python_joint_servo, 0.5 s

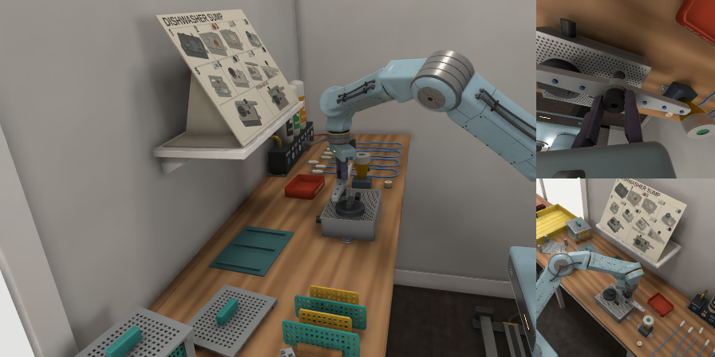R joints -8 46 -47 80 -122 -82 -48, 620 -174 129, 0 1 -100, 50 -87 -1, 29. Torso joints 453. Camera 408 931 572, 34 -86 -37, -94 -33 -9
arm.servo_j([-0.148, 0.802, -0.817, 1.390, -2.129, -1.432, -0.842])
arm.gripper.move(0.029)
torso.move(0.453)

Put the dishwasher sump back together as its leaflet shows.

arm.servo_j([-0.255, 0.834, -0.998, 1.467, -2.016, -1.449, 0.123])
arm.gripper.move(0.019)
